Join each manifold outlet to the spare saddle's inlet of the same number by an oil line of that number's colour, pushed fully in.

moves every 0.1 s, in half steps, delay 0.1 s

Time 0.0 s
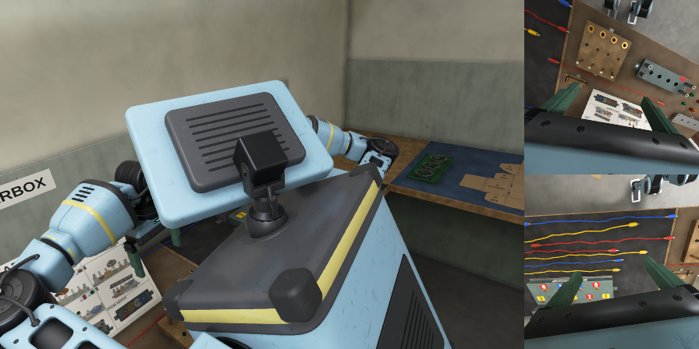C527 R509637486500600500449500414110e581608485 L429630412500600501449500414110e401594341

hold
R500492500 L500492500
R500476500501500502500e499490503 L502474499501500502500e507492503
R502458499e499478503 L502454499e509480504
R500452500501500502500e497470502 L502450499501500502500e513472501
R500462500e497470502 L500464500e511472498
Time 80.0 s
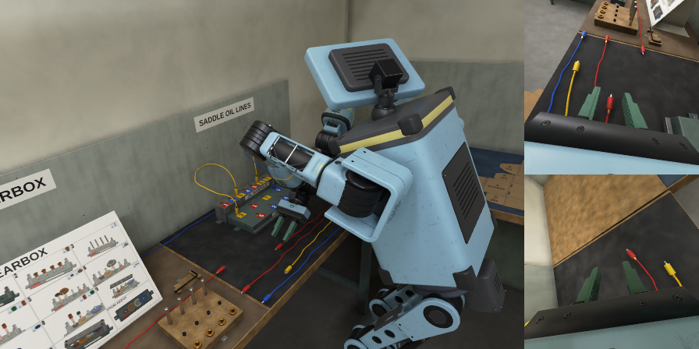C527 R574663588530573561566531432040e601577598 L501680490445558439426500567040e493590489

R539538513503474472500
R535536514503476472500
R529540512502478473500
R520538509503480475500
R512536504503480479500
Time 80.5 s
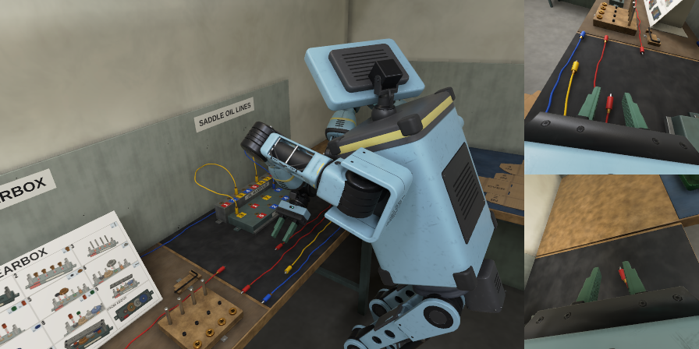C527 R582674592533563570585512449040e596584598 L502680490445557439426500567040e494591489

R506536501502482480500
R501534502501484483500
R499526503501488487500
R498518501502492492500
hold
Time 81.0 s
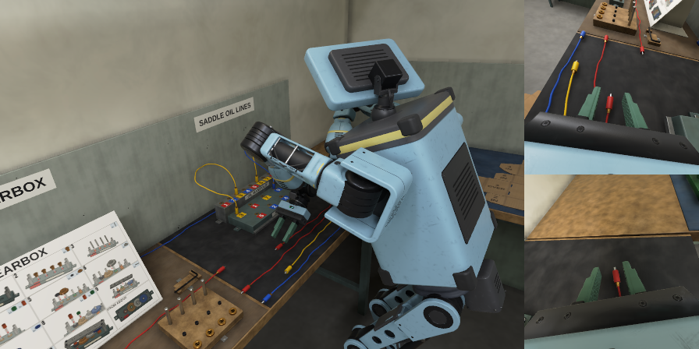C527 R583681592532557575592501461040e588591596 L502680490445557439426500567040e494591489

hold
hold
R503506501500500500490 L498506501500500500490
R504510500500500500481 L499512503500500500481
R503514498 L500518504
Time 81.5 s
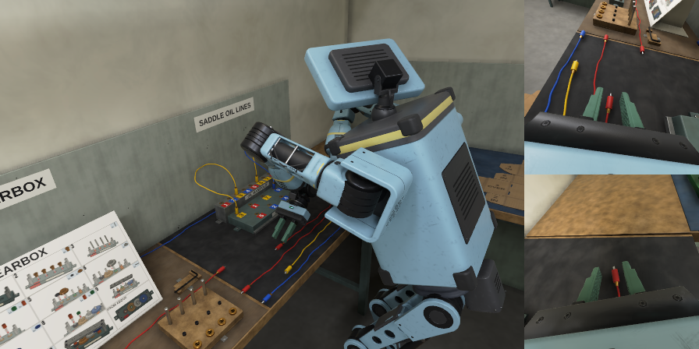C527 R583683592532557576592500461024e588592596 L501682490445557439426500567021e494592490

R502518499 L499520506
R502522499 L499522503
R500522500 L500522500
R500520500 L500520500e492526495
R500514500e502518503 L500516500e487528491
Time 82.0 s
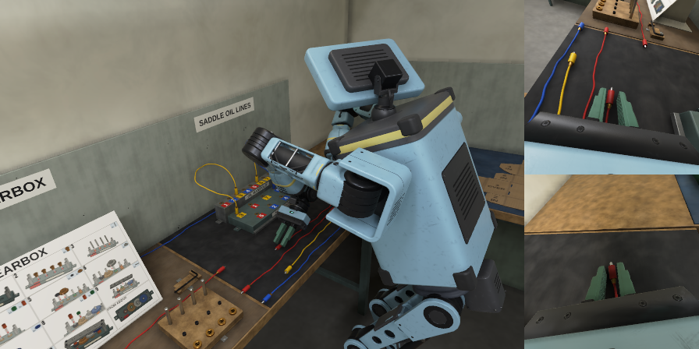C527 R584687592532557576592500461021e587596595 L501687490445557439426500567021e494596491

R500508500
L500504500
R498498501 L500500500
hold
hold
R500500500500500500480 L500500500500500500479
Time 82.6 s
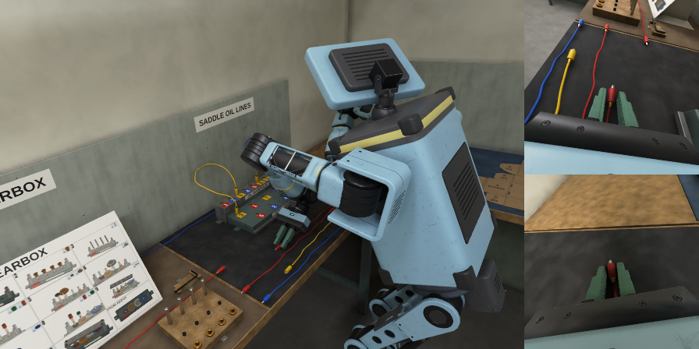C527 R584689592532557576592500461021e587598596 L501688490445557439426500567021e493599490

hold
hold
hold
R500498500 L500498500
R499490498 L501490502
R497480495497500499500 L503480505
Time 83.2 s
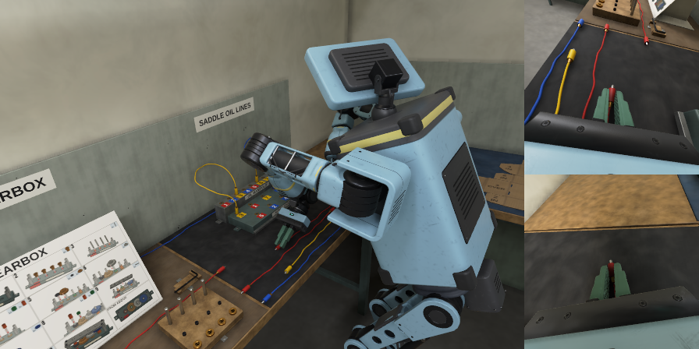C527 R584689592532557576592500461011e587598596 L501688490445557439426500567011e493599490

R494468487492500503500 L509468511504500495500
R493462481489500505500 L514460515511500491500
R491462478484500508500 L516462518514500489500
R492470477481500507500 L516470518515500486500
R493478481484500505500 L514480515511500488500
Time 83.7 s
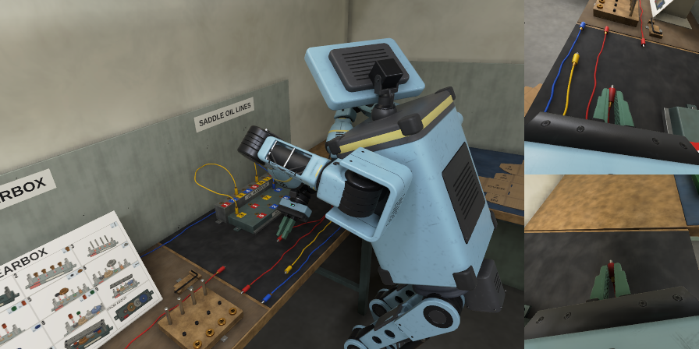C527 R582680587529566569592500461011e593589598 L504679494449566444426500567011e490590485

R495486489490500504500 L508486509507500493500
R497494495
hold
hold
hold
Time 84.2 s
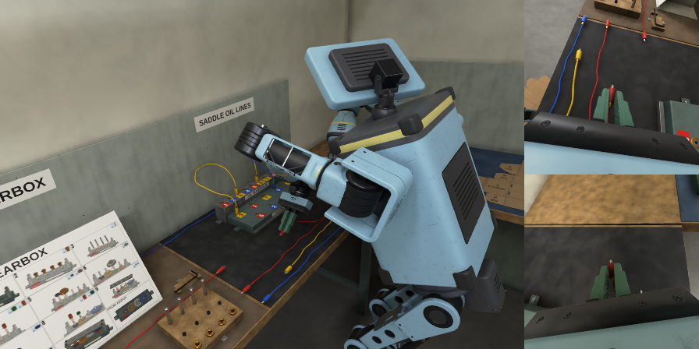C527 R581677585527571565592500461011e595587599 L506677496452571448426500567011e489588484

R500496500498504501500 L502496503502498499500
R499492498496508505500 L506492506505496497500
R497484495492514510500 L509486511510490494500
R496478490490518514500 L514480515514486491500
R495472489489524516500 L517472520517482489500
